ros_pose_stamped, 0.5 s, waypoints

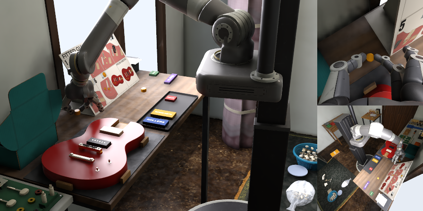R 682 21 66, 34 -33 -88, -71 -71 -1, 20, tips 0 -23 175, 30 98 175, 0 20 177, -30 97 175. Base. Camera -62 1448 855, 24 -86 -45, -97 -25 -3
pose: {position: {x: 0.6820, y: 0.0210, z: 0.0658}, orientation: {x: 0.895, y: -0.373, z: 0.226, w: 0.090}}
gripper: {position: 0.0198}
thumb: {thumb_x: 0.0000, thumb_y: -0.0226, thumb_z: 0.1754}
index: {index_x: 0.0303, index_y: 0.0979, index_z: 0.1749}
middle: {middle_x: 0.0000, middle_y: 0.0205, middle_z: 0.1773}
ring: {ring_x: -0.0303, ring_y: 0.0974, ring_z: 0.1753}
base: {forward: 0.0000, left: 0.0000, turn_left: 0.000}

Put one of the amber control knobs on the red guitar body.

pose: {position: {x: 0.6648, y: 0.0254, z: 0.0829}, orientation: {x: 0.906, y: -0.355, z: 0.224, w: 0.063}}
gripper: {position: 0.0052}
thumb: {thumb_x: 0.0000, thumb_y: -0.0130, thumb_z: 0.1726}
index: {index_x: 0.0303, index_y: 0.0955, index_z: 0.1762}
middle: {middle_x: 0.0000, middle_y: 0.0070, middle_z: 0.1723}
ring: {ring_x: -0.0303, ring_y: 0.0958, ring_z: 0.1762}
base: {forward: 0.0001, left: 0.0000, turn_left: 0.000}
